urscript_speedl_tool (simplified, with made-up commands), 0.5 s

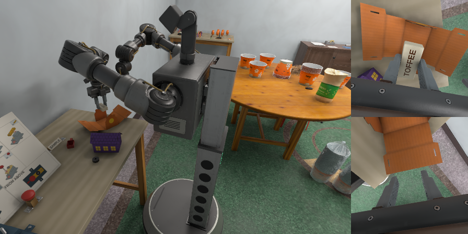R -292 599 1111, -5 100 -6, -74 0 67, 44. L -399 581 1001, 0 100 0, 68 0 74, 33. Base. Camera 712, 2 54 84, 100 -4 0

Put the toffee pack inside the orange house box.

right: speedl(in_tool([-0.031, 0.012, 0.114, 0.00, 0.02, 0.00]), a=5)
right: rq_move(152)
left: speedl(in_tool([0.011, 0.016, 0.158, 0.00, 0.00, 0.00]), a=5)
left: rq_move(184)
set_base([0.000, 0.000, 0.000])
